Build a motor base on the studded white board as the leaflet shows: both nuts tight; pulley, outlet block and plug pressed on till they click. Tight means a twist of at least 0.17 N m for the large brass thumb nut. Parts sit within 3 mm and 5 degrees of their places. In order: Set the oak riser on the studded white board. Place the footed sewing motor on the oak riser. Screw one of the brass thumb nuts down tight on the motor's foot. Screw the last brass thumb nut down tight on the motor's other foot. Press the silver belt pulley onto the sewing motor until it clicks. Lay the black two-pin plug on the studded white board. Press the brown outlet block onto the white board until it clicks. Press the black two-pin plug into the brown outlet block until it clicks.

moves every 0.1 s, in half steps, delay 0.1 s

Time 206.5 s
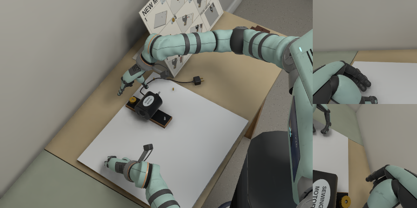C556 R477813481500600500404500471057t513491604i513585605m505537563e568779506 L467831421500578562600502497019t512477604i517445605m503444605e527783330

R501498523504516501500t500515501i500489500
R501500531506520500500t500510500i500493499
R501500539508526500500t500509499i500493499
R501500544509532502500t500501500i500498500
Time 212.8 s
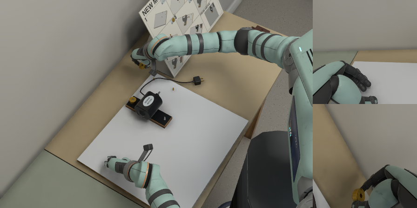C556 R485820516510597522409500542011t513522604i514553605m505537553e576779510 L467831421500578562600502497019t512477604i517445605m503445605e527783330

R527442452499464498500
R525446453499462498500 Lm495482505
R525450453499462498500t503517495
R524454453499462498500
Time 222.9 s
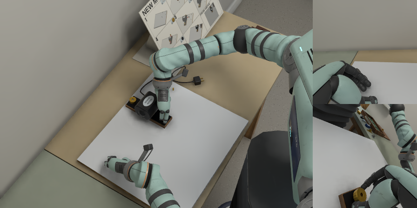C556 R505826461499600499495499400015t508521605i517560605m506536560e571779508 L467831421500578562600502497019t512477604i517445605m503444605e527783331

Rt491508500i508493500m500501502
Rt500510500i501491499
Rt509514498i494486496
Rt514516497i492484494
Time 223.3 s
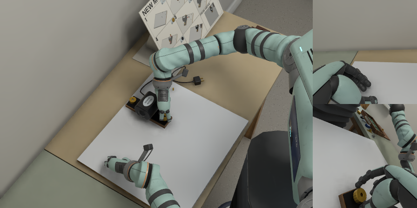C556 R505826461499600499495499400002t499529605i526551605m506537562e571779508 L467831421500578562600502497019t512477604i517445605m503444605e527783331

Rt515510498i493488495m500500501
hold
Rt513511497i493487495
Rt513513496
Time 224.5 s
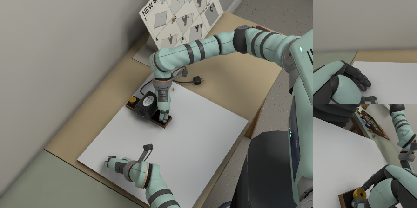C556 R505826461499600499495499400011t514523605i513557605m506537563e571779508 L467831421500578562600502497019t512477604i517445605m503444605e527783331

Rt496497500i504503500
Rt490501500i510500500
Rt486505500i514495500
Rt487507500i512493500
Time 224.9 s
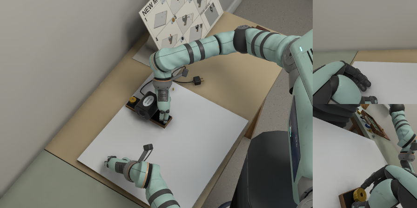C556 R505826461499600499495499400015t507521605i519560606m506537563e571779508 L467831421500578562600502497019t512477604i517445605m503444605e527783331

Rt495509499i504491499
Rt506513498i496488497
Rt513516497i492484495
Rt515510499i493488496
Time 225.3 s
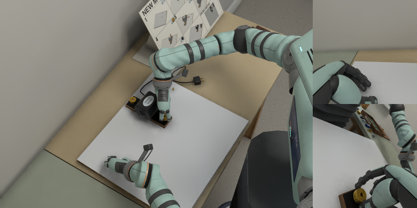C556 R505826461499600499495499400001t500530604i526551605m506537563e571779508 L467831421500578562600502497019t512477604i517445605m503444605e527783331

Lm495481505
Rt513511498i493488495
Rt513512496
Rt513514495i494486494
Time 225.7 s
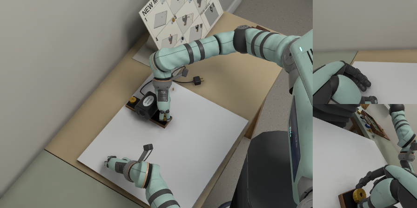C556 R505826461499600499495499400004t504528605i523552606m506537563e571779508 L467831421500578562600502497019t512477604i517445605m503444605e527783331

Rt513515494i494486494
Rt512516494i494485494
Rt511518493
hold
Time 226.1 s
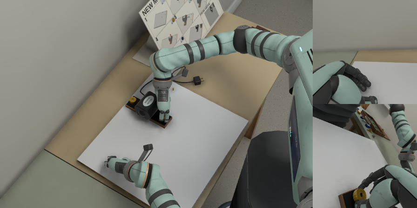C556 R505826461499600499495499400009t510525605i515555606m506537563e571779508 L467831421500578562600502497019t512477604i517445605m503444605e527783331

Rt503500500i498500500
Rt501497500i498503500
Rt501496499i499504499
Rt498497499i501503499
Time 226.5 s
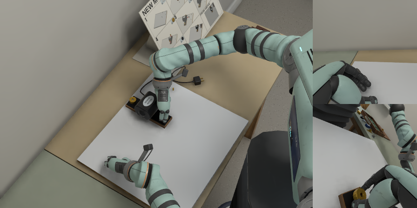C556 R505826461499600499495499400013t513522605i512558606m506537563e571779508 L467831421500578562600502497019t512477604i517445605m503444605e527783331

Rt492499500i507501500
Rt487503500i512497500
Rt486507500i513494500
Rt492508500i508493500
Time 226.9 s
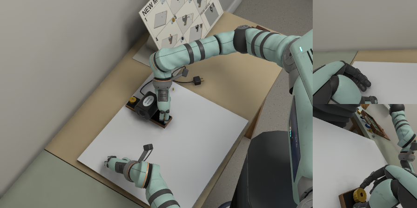C556 R505826461499600499495499400013t504522605i522558605m506537563e571779508 L467831421500578562600502497019t512477604i517445605m503444605e527783331

Rt502511500i500490499
Rt511515498i494485496 Lm496481505
Rt513516496i492484494
Rt514510498i493488496
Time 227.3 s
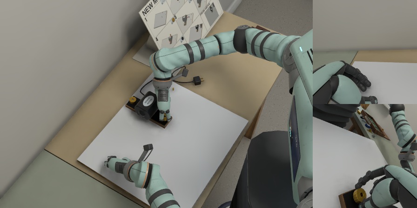C556 R505826461499600499495499400001t501531605i526550605m506537563e571779508 L467831421500578562600502497019t512477604i517445605m503444605e527783331

Rt514510498i493488495
Rt514511497
Rt513513496i493487494
Rt513514495
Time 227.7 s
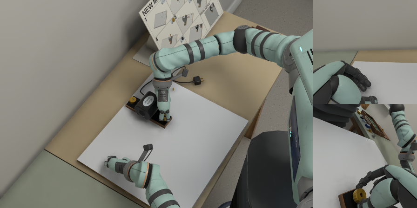C556 R505826461499600499495499400004t504528605i523552605m506537563e571779508 L467831421500578562600502497019t512477604i517445605m504444605e527783331

Rt512516494i494485494
Rt511518493
Ri498483494
Rt508519493
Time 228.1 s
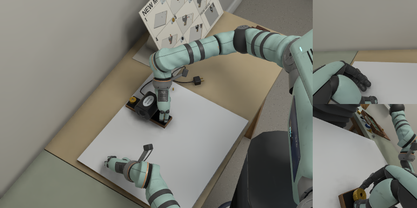C556 R505826461499600499495499400009t511525605i515555606m506537563e571779508 L467831421500578562600502497019t512477604i517445605m504444605e527783331

Rt502499500i498502500
Rt501496500i499505500
Rt499496500
Rt495498499i505502499
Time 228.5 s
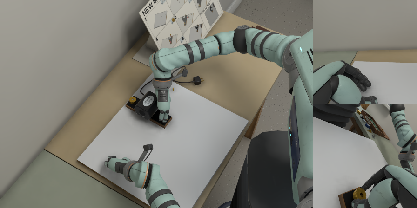C556 R505826461499600499495499400013t514522605i512559605m506537563e571779508 L467831421500578562600502497019t512477604i517445605m504444605e527783331

Rt489501499i511499499
Rt485505500i513495500
Rt488507500i510493500
Rt497510500i503491500 Lm495480505
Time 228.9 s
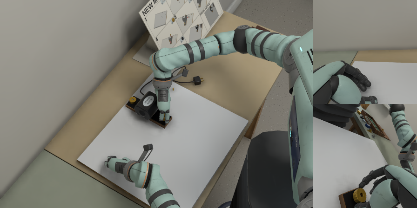C556 R505826461499600499495499400012t501523605i524557605m506537563e571779508 L467831421500578562600502497019t512477604i517445605m504444605e527783331

Rt508514498i496487497
Rt513517497i492484495
Rt515510499i493488496
Rt514510498
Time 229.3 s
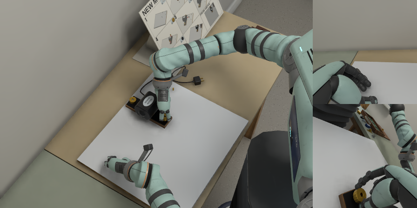C556 R505826461499600499495499400000t501531604i525550605m506537563e571779508 L467831421500578562600502497019t512477604i517445605m503444605e527783330

Rt514511497i493488495
Rt513513496i493487494
Rt513514495
Rt512516494i495485494
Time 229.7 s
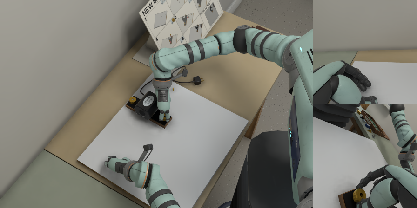C556 R505826461499600499495499400006t506526605i520554606m506537563e571779508 L467831421500578562600502497019t512477604i517445605m503444605e527783331

Rt511517493i496484494
Rt510518493
Ri499483494
Rt502500500i498501500
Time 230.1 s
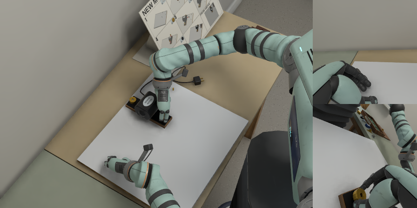C556 R505826461499600499495499400009t512525605i515555606m506537563e571779508 L467831421500578562600502497019t512477604i517445605m503444605e527783331

Rt501497500i498504500
R500500500t501496500i499505500
Rt497497499i502503499
Rt491500499i509500499
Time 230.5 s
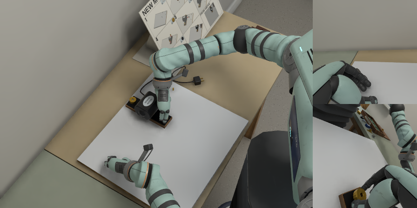C556 R505826461499600499495499400015t514521605i512560605m506537563e571779508 L467831421500578562600502497019t512477604i517445605m503444605e527783331

Rt486504500i513496500
Rt487507500i513493500
Rt494508500i506492500
Rt504512499i498489498
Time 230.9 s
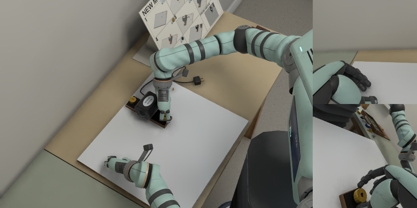C556 R505826461499600499495499400009t499525605i527555605m506537563e571779508 L467831421500578562600502497019t512477604i517445605m503444605e527783331

Rt511516498i492485496
Rt513516497i492485495
Rt514510499i493488496
Rt515510498
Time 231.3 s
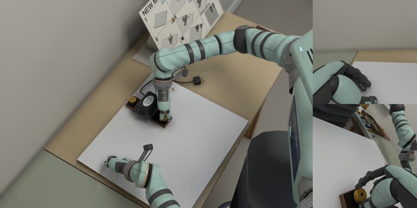C556 R505826462499600499495499400001t501530605i524550605m506537563e571779508 L467831421500578562600502497019t512477604i517445605m503444605e527783331

Rt514512496i493488494
Rt513514495
Rt513516494
Ri496485494
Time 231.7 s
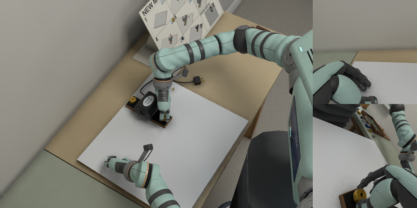C556 R505826461499600499495499400007t507526605i519554605m506537563e571779508 L467831421500578562600502497019t512477604i517445605m503444605e527783331

Rt510518493i496484494
hold
Rt507519493
Rt500498499i499502500
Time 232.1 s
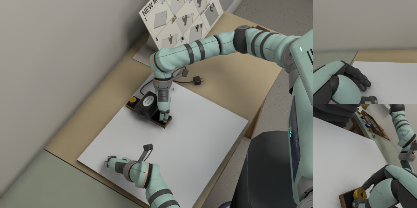C556 R505826461499600499495499400009t514525605i512556605m506537563e571779508 L467831421500578562600502497019t512477604i517445605m503444605e527783331

Rt500495499i500505500
Rt498495500i501504500
Rt493498500i506502500
Rt487502500i511498500
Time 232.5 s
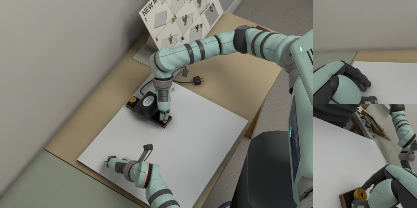C556 R505826461499600499495499400015t514521604i513560605m506537563e571779508 L467831421500578562600502497019t512477604i517445605m503444605e527783331

Rt485506500i513494500
Rt490508500i509493500
Rt500511500i502490499
Rt509515498i494486496
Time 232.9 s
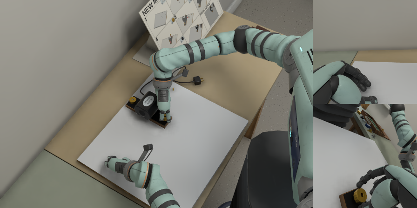C556 R505826461499600499495499400007t498526605i527554605m506537563e571779508 L467831421500578562600502497019t512477604i517445605m503444605e527783331

Rt513516497i491484494
Rt515510499i493488496
Rt514510498i494488496
Rt514512497i495488495
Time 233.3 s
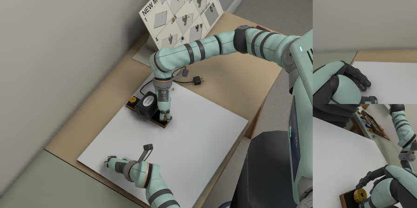C556 R505826461499600499495499400003t502529605i523552606m506537563e571779508 L467831421500578562600502497019t512477604i517445605m503444605e527783331

Rt513513495i495486494
Rt513515495i495486494
Rt512516494i495485494
Rt511517493i495484493
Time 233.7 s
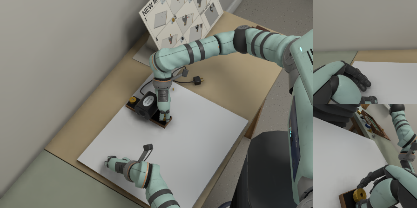C556 R505826461499600499495499400007t507526605i520554606m506537563e571779508 L467831421500578562600502497019t512477604i517445605m503444605e527783331

Rt510518493i496483494
hold
Rt502499500i498501500
Rt500496500i499504500
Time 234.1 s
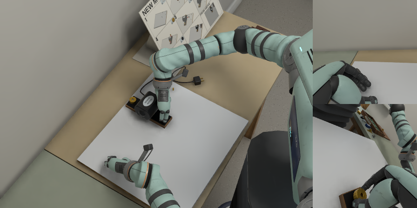C556 R505826461499600499495499400009t514525605i512556606m506537563e571779508 L467831421500578562600502497019t512477604i517445605m503444605e527783331

Rt500495500i500504500
Rt496497499i504503499
Rt490500500i510500500
Rt485505500i513496500 Lm496481505
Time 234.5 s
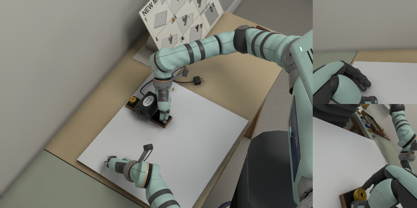C556 R505826461499600499495499400015t513520605i513560605m506537563e571779508 L467831421500578562600502497019t512477604i517445605m503444605e527783331

Rt487507500i512493500
Rt496509499i505491499
Rt506513499i496488498
R498500499t513516497i492484495
